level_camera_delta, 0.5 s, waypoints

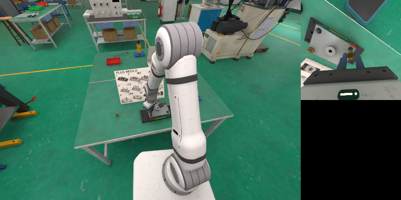R 5 666 462, -1 100 0, -66 0 -76, 24. Base. Camera 1601, 0 76 65, 100 0 0

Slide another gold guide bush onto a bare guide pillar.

R501504501500500500476 B500500500
